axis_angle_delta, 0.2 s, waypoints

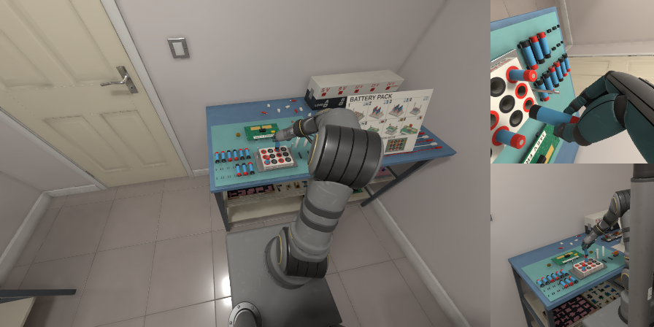R 485 -83 155, 57 -3 -82, 2 100 -2, 7, tips 13 26 105, 13 52 106, 6 38 53. Base. Camera 12 145 651, 60 -11 -79, -18 -98 0

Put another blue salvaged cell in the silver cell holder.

position: 0.2 -2.5 -3.3; rotation: 0.07 -0.99 0.08 11.9; gripper: 0.0; thumb: 0.1 0.6 -0.2; index: 0.1 -0.6 -0.1; middle: 0.0 -0.1 0.2
base: 0.0 0.0 0.0
